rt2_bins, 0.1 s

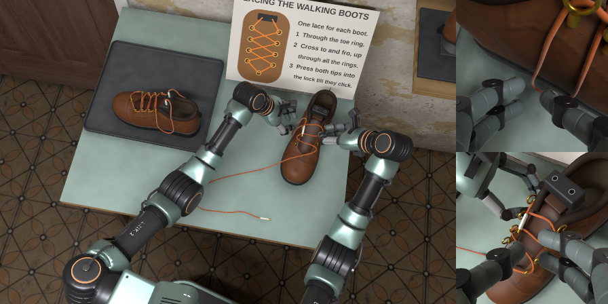R 699 -127 926, 21 64 -74, 78 -57 -26, 11, tips 0 -14 145, 12 14 146, -12 13 147. L 745 -15 812, 31 -49 -81, -91 -40 -10, 12, tips 0 15 146, 12 -14 147, -12 -14 147. Base. Camera 96 -90 2144, 33 14 -93, 42 -91 1

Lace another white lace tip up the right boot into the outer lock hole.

0 128 128 128 128 128 128 233 128 128 128 128 128 128 128 128 128 129 127 125 128 127 128 230 128 128 128 128 128 128 128 128 128 128 128 128
